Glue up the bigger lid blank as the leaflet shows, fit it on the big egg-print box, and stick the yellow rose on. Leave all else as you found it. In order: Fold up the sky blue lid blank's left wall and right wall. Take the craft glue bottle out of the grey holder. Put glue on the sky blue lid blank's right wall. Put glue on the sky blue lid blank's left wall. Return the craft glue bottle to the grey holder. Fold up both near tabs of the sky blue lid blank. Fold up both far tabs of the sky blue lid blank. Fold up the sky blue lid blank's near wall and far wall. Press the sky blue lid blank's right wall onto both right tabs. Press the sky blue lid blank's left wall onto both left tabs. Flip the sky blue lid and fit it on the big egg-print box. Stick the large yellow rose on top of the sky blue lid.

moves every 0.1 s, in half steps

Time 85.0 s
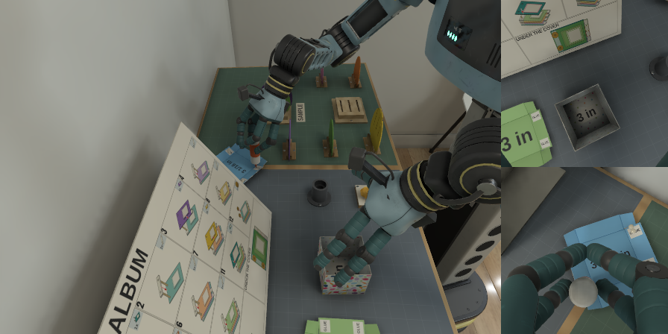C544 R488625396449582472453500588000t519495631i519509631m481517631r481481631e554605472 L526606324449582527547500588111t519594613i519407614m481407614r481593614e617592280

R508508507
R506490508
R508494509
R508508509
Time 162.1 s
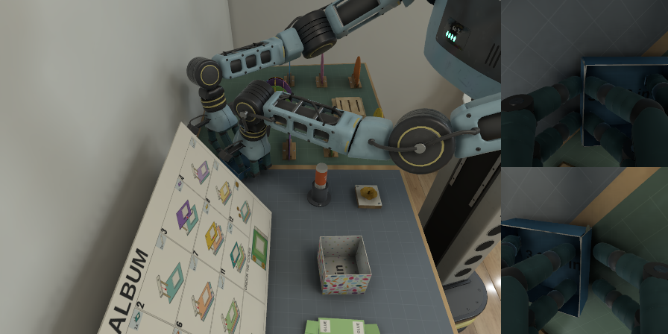C544 R474644410516597481436525573014t519485631i519515631m481515631r481485631e534588456 L487644395488598515437481575000t519505630i519492630m481491630r481504630e561588350

Lt500499500i500502500m500501500r500499500
Rt500505500i500495500 Lt500501500i500499500m500499500r500501500
Rt500505500i500494500m500496501r500505500 Lt500503500i500497500m500497500r500503500
Rt500505500i500494500m500496501r500505500 Lt500505500i500495500m500495500r500505500
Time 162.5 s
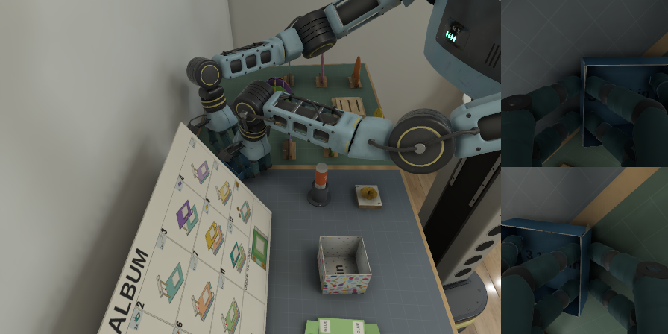C544 R474644410516597481436525573002t519491631i519510632m481510631r481491631e534588456 L487644395488598515437481575001t519508631i519490631m481489631r481506631e561588350

Rt500505500i500500499m500496500r500505500 Lt500513500i500488500m500488500r500514500
Rt500501500i500501499m500494500r500505500 Lt500511500i500489500m500491500r500512500
Rt500503498i500493497m500495498r500504498 L504498498t500507500i500494500m500495500
Rt500503498i500488496m500493497r500505497
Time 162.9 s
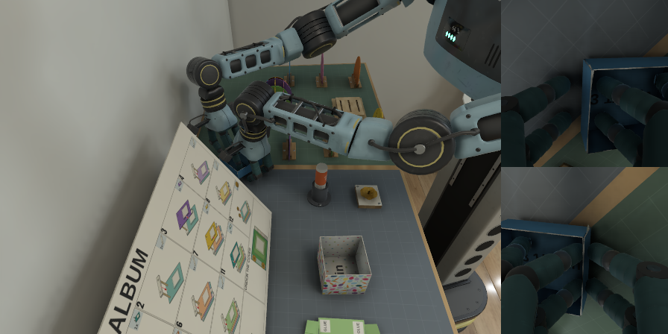C544 R474643410516597481436525573000t519494631i519509631m481508632r481493631e534588456 L487644395488598515437481575021t519518631i519480631m481480631r481518631e561588349

Lt500502500
Ri500492497m500495497r500506497 L504494498
L507478495t500502501
L509458492t500502501
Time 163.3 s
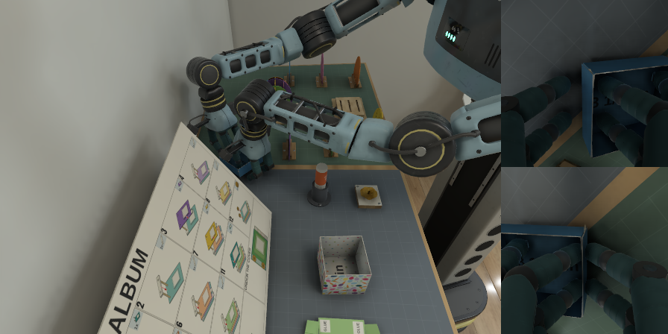C544 R474644410517597481436525573000t519493631i519507631m481507631r481494631e534588456 L487642395488598515437481575022t519519631i519480631m481480631r481519631e561589349

L516442482
L522438474
L525442471t500499499
L522452474
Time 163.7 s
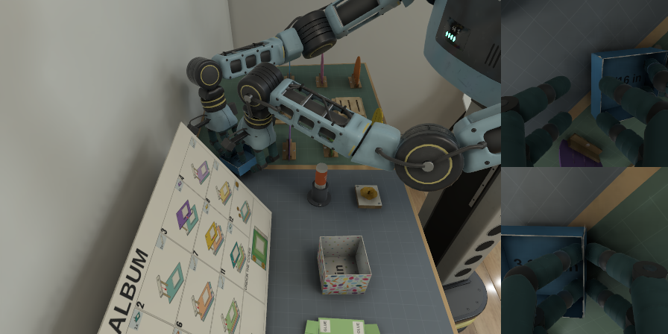C544 R474644410516597481436525573000t519493631i519507631m481507631r481494630e534588456 L491631391487598515437481575022t519519631i519480631m481481631r481519631e562592344

L516470482t500499500
hold
hold
hold
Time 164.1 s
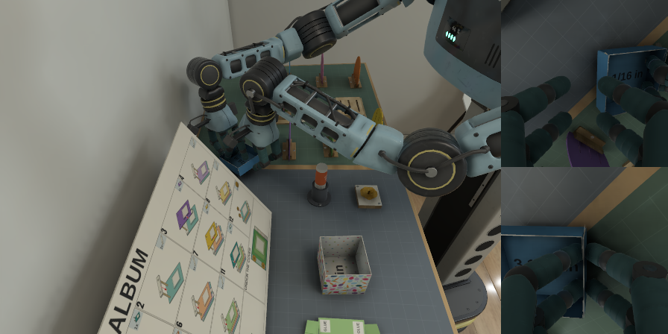C544 R474644410516597481436525573000t519493631i519507631m481507631r481494630e534588456 L492629389488598515437481575022t519519631i519481631m481481631r481519631e563593342

R503482500 L507482485509500502500t500507500i500494500m500494500r500506500
R504462498 L514462472519502506500t500518500i500482500m500482500r500518500e513520458
R507440492496498499500 L521440455530504508500t500529500i500471500m500471500r500529500
R510430485490496499500 L525430444537506509500t500530500i500469500m500469500r500531500
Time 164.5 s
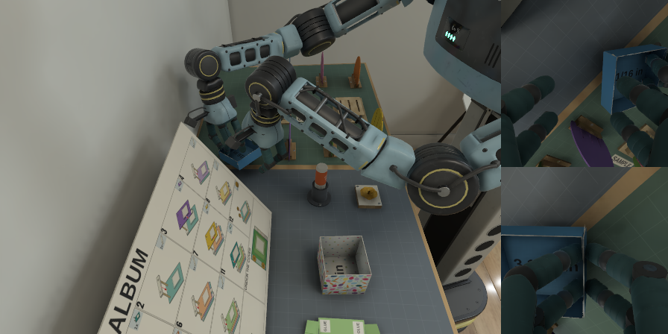C544 R474636410517597480435526572000t519493631i519507631m481507631r481494630e533587457 L494622384485595527439469573062t519540632i519462632m481462632r481538631e565596336

R515426473480490499500 L526424440542506510500i500478500m500478500
R520428462470484498500 L524426442542506510500t500510499
R524430454463480497500 L522430445542506510500
R525430450460478497500 L522434447542506510500
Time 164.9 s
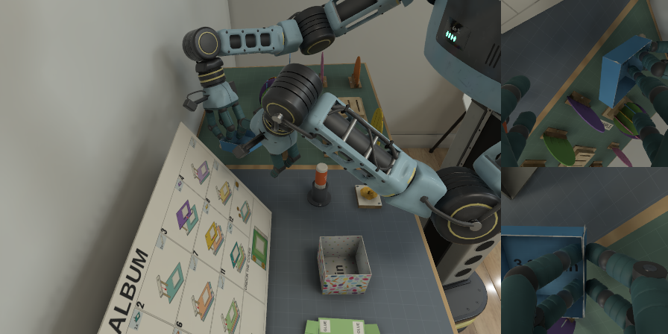C544 R478623402520591464429539559000t519493631i519507631m481507631r481494630e533587458 L498608375480583551444447564093t519555631i519446631m481446631r481554631e571602327

R525434450460480497500 L521438449543506511500
R525436453459482499500 L521440452545506510500
R522440456457484500500 L519440453545504510500
R523442459457486500500 L519438453545504510500
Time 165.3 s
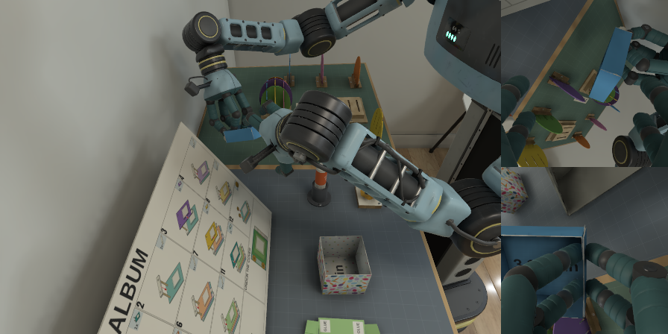C544 R482612393526579445424552539000t519493631i519507631m481507631r481494630e534588457 L501597366477565572450428549093t519555631i519445631m481445631r481555631e576605323

R521444460457486500500 L519440453543504511500
R521444460456486502500 L519440453543506511500e513508488
R521446457456488502500 L521440455543506511500e514504475
R521446457455490503500 L521438455543506511500e514502475
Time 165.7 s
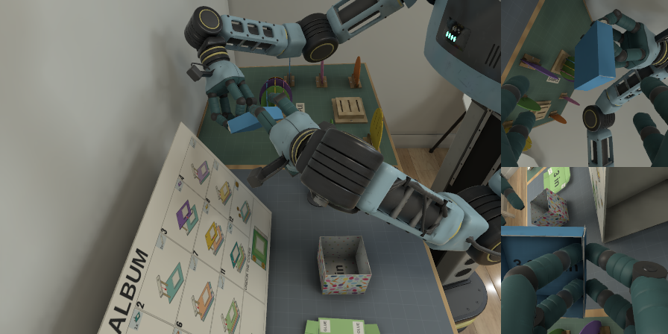C544 R485601386530562428421559517000t519493631i519507631m481507631r481494630e535591455 L505585358476542588457414529094t519555631i519445631m481445631r481555631e579607321

R523444459456492504500 L522436450545504510500e513500476
R523446459457492507500 L522430447545504510500e510498474
R521446460457492507500 L522428447542504510500e504498477
R521446457455494506500 L522430450539504510500e499496486
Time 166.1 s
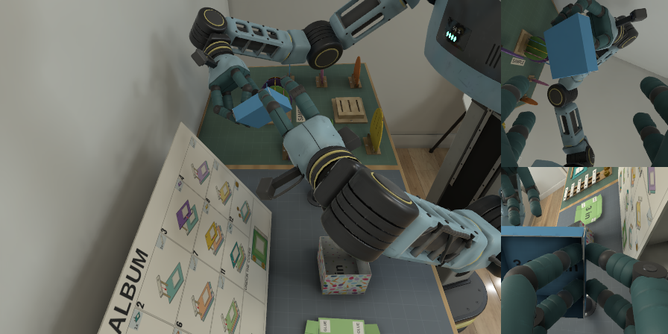C544 R489591378532542415418557497000t519493631i519507631m481507631r481494630e538594452 L508572349476516596463407506094t519555631i519445631m481445631r481555631e581608317

R521444457455494506500 L518440458533504508500e501496487
R524442457455494509500 L515452468526504507500e504494480
R524440454455496512500 L511470481516502503500
R526438451457500513500
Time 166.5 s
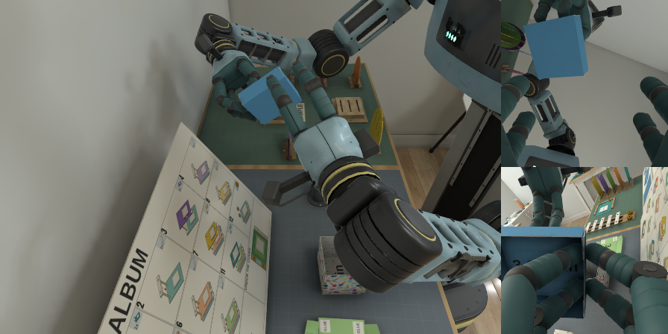C544 R493580369533519408415549480000t519493631i519507631m481507631r481494630e540597447 L511564343477501597466406493094t519555631i519445631m481445631r481555631e582607314

R525438453460500513500
R525442456463500512500 L502498501502500501500
R520450462467500511500
R515460471474500509500
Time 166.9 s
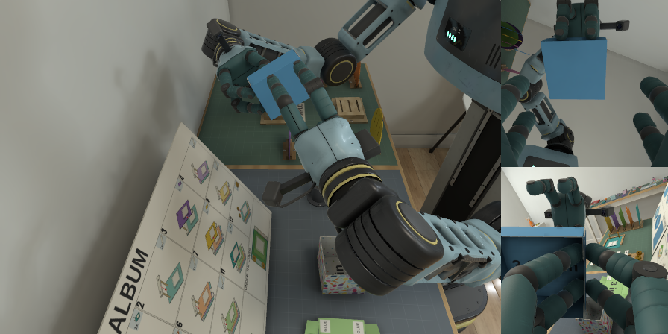C544 R496570361532501405412537470000t519493631i519507631m481507631r481494630e544600440 L511564343477500597467406492094t519555631i519445631m481445631r481555631e582607314

R510474482483500504500
hold
hold
R503500503
hold
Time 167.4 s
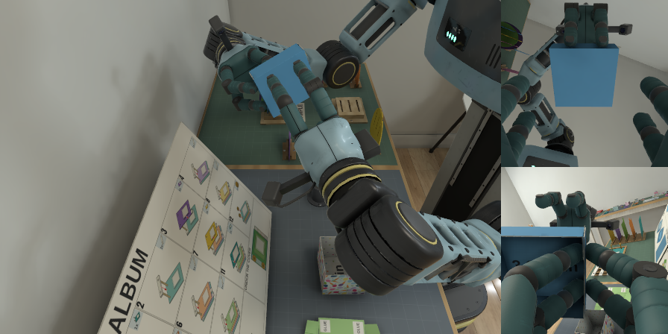C544 R497567359532496405412534468000t519493631i519507631m481507631r481494630e544600438 L511564343477500597467406492094t519555631i519445631m481445631r481555631e582607314

Rt500504498m500496498r500504498
hold
L502500504
R502500504
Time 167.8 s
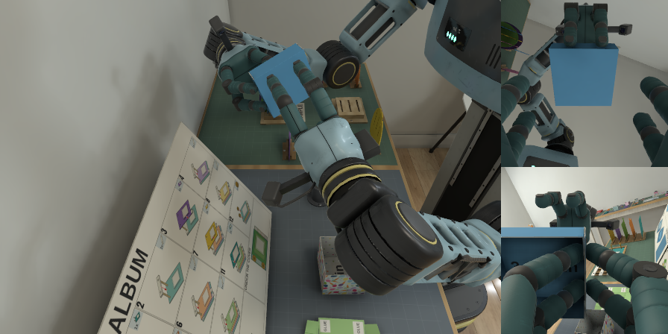C544 R497568359532496405412535468000t519494630i519507631m481508631r481494630e545600438 L511564343477500597467406492094t519555631i519445631m481445631r481555631e582607314

hold
L503498503
hold
hold
L500498518498496499500t500497500i500503500m500503500r500496500
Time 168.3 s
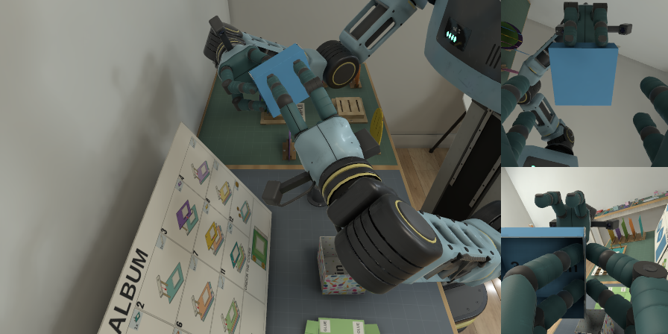C544 R497568359532496405412535468000t519494630i519507631m481508631r481494630e545600438 L511564344477500597467406492093t519555631i519445631m481445631r481555631e582607314

L498498536497492500500t500494501i500507501m500507501r500492501
L495496554496488499500t500498500i500502500m500502500r500497500
L494498564496488499500r500501500
L493498560
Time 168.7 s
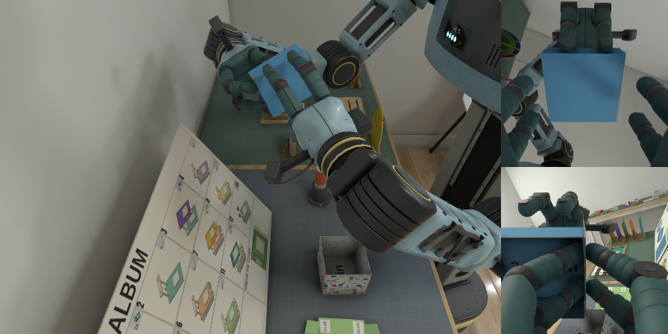C544 R497568360532496405412535468000t519494630i519507631m481508631r481494630e545600438 L509564353471502596466406492087t519552631i519448632m481448632r481551631e584609317

L491500550498496499500r500502500
L491500537
L493500529
L497500519
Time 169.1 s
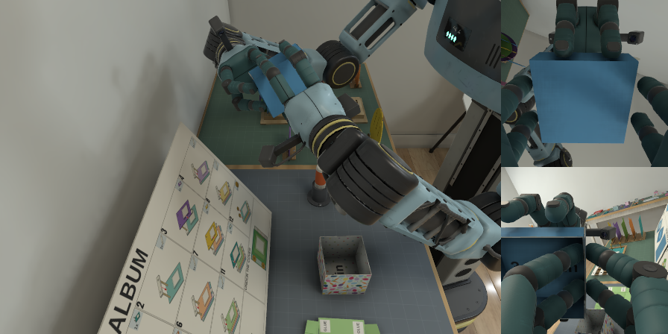C544 R497568360532496405412535468000t519494630i519507631m481508631r481494630e545600438 L507564360470503595466406492088t519553631i519448631m481448631r481553631e583610320

L501498508
hold
hold
hold
Lt500494500i500505500m500505500r500495500
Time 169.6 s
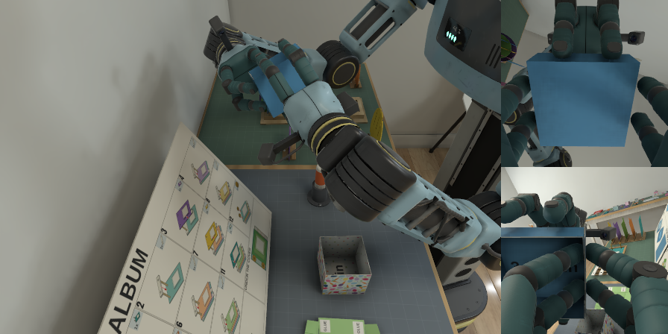C544 R497568360532496405412535468000t519494630i519507631m481508631r481494630e545600438 L507564360470503595466406492088t519553631i519448631m481448631r481553631e583610320

L502500501t500488500i500511500m500511500r500489500
Lr500489500
Lt500499500i500502500m500502500r500497500
Lt500499501i500505501m500504501r500497501
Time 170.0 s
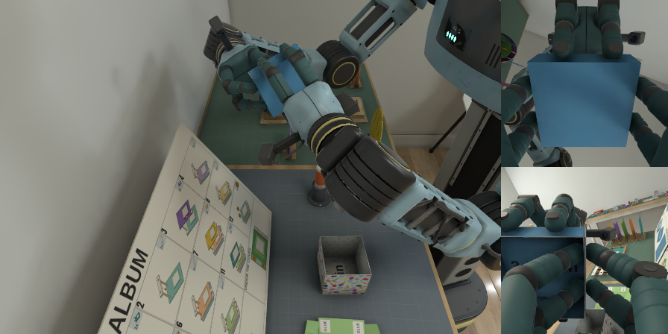C544 R497568360532496405412535468000t519494630i519507631m481508631r481494630e545600438 L507564360470503595466406492078t519546631i519452631m481452631r481546631e583610320

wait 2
Li500504500m500504500r500497500
Lt500497500
hold
Rt500503499i500495498m500497499r500503499
Rt500501500i500498500m500499500r500501500 L502498501t500498500
Rt500499500i500501500m500501500r500499500
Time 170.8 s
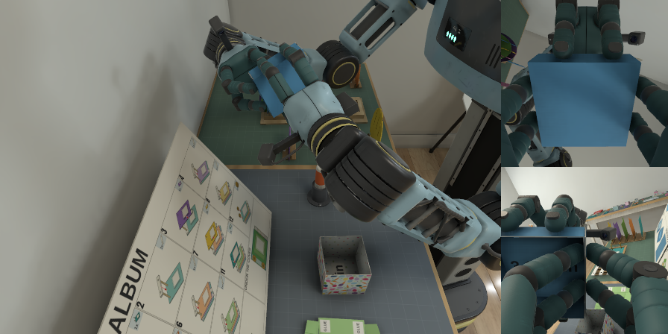C544 R497568360532496405412535468000t519494631i519508631m481508631r481494630e545600438 L507564360470503595466406492077t519546632i519453631m481453632r481546632e583610320

Rt500497500i500503500m500503500r500497500
Rt500495500i500505500m500505500r500495500
Rt500489500i500512499m500511500r500489500
Ri500509499m500509500
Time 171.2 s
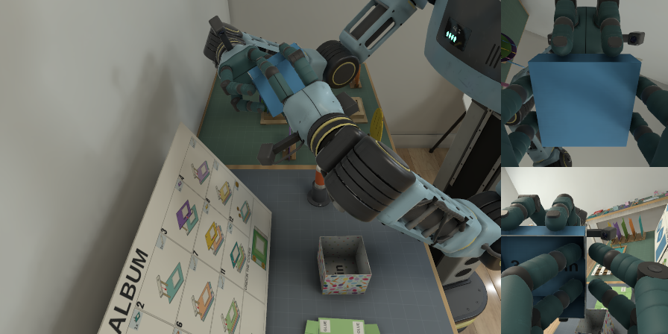C544 R497568360532496405412535468009t519488631i519513632m481513631r481489631e545600438 L507564360470503595466406492077t519546631i519453631m481453632r481547632e583610320

Rm500506500
Ri500502500r500496500
hold
R500500506
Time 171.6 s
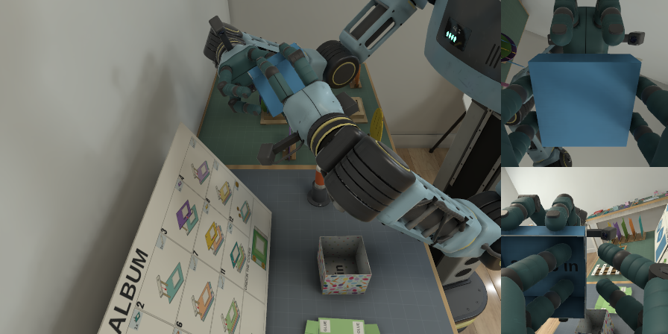C544 R497568360532496405412535468021t519482631i519519631m481519631r481482631e545600438 L507564360470503595466406492077t519546631i519453631m481453632r481547632e583610320

R493500526
R486500549
R482502572503502503500
R484506582510506504500 L503500500499500502500
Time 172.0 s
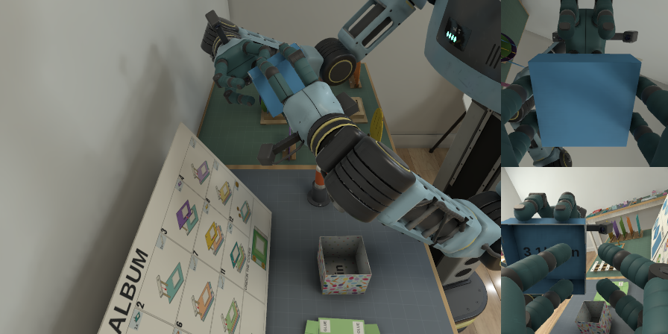C544 R494568369531497405411534470022t519481631i519519631m481519631r481481631e544601442 L507564360470503595466406492077t519546631i519453631m481453632r481547632e583610320

R495510573520512504500 L507506492490500502500
R507512556527516505500 L512514484480502504500
R513514543533520508500 L518522473469502505500
R514516539536520507500 L520528467462504507500
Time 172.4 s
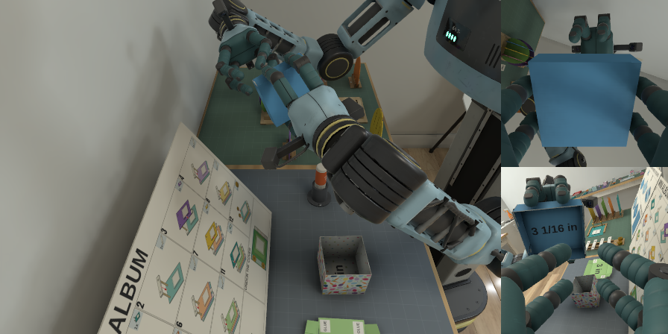C544 R494571379520515403407535486022t519481631i519519631m481519631r481481631e545603452 L509567357470515594468405505077t519546631i519453631m481453632r481547632e583609316

R514514536536520507500e504500556 L522532463458504509500
R515514534536520507500 L522534463457506507500
R514512533535522509500 L520530467456506504500
R514512533535522509500 L519526472455508503500e498468448
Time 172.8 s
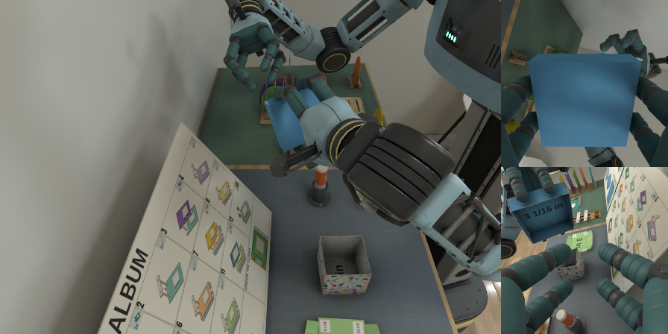C544 R496574385506537407405531506022t519481631i519519631m481519631r481481631e546602461 L512574350472538588473409531077t519546631i519453631m481453632r481547632e584606308

R514512533533522508500 L518524473456508502500e499460441
R514512533534522506500 L518524473455510500500e503454433
R515512532534522506500 L517524472456510499500e504450435
R513514530534522506500 L517524472457510500500e504446437
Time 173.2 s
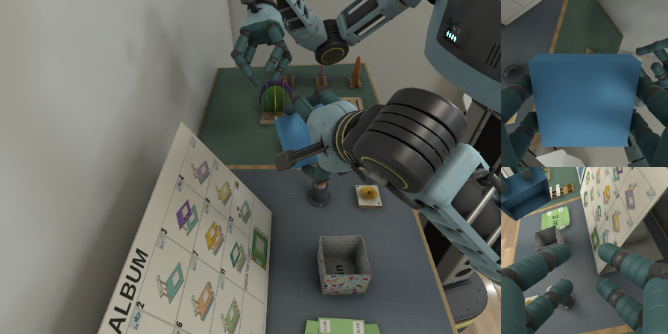C544 R498577391491556418406523526022t519481631i519519631m481519631r481481631e546600469 L515579345477561575476421557077t519546631i519453631m481453632r481547632e584598296

R512514532534522506500 L518524473457510500500e504442440
R512514532534524506500 L518524473456510499500e503440444
R514514533533524505500 L517524475457512497500e497440455
R515514534532526506500 L517524475459512496500e496440462
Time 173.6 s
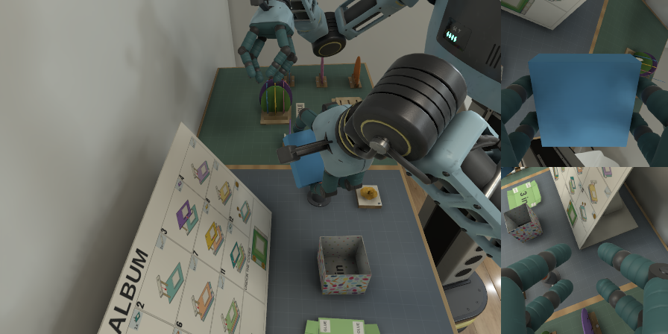C544 R500580397478571434411513544022t519481631i519519631m481519631r481481631e545597474 L518584340482580558480440577077t519546631i519453631m481453632r481547632e585587286

R514514536530526505500 L517526475459514496500e496438465
R514514533526524504500e495476527 L517524475457514494500e495436469
R512512529521520503500e493472529 L518526473457514494500e493444478
R509510524517516502500e493472526 L518526473459514496500e492452485
